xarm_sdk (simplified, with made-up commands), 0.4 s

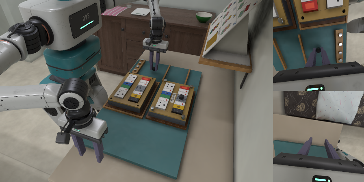R 409 -427 101, 0 0 -100, -100 -3 0, 56. L 403 216 49, 0 0 -100, -100 -3 0, 20. Base. Camera 683 -689 658, -30 71 -64, 92 39 0
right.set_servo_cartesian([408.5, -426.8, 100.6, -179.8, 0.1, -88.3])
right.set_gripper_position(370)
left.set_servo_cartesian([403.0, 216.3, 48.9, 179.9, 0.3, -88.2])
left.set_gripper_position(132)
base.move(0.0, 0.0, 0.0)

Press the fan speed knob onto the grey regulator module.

right.set_servo_cartesian([408.6, -427.1, 100.3, -179.8, 0.1, -88.3])
left.set_servo_cartesian([408.2, 105.7, 103.9, 179.9, 0.3, -88.2])
left.set_gripper_position(0)
